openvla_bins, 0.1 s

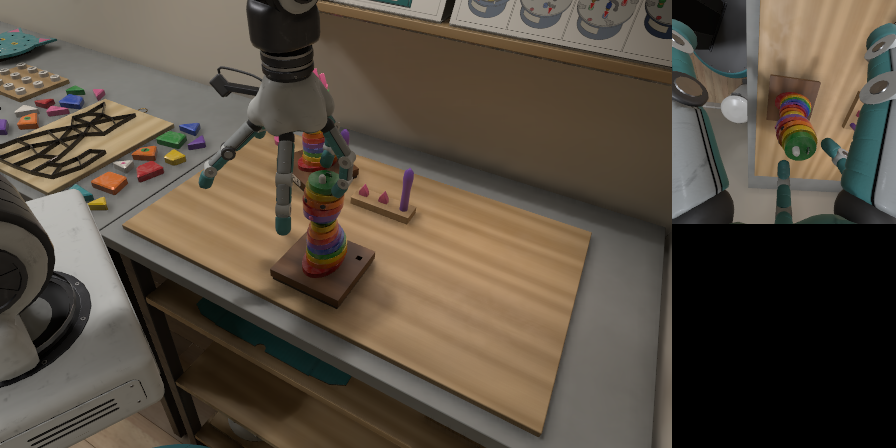R -53 -63 638, 1 75 66, 97 -17 17, 142, tips 0 -119 127, 111 -36 130, 35 48 147, -35 47 147, -111 -36 130. Base. Camera 570, 3 -76 -65

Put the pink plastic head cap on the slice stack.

120 122 125 128 128 128 229 128 128 128 128 128 128 128 128 128 128 128 128 128 128 128 128 128 128
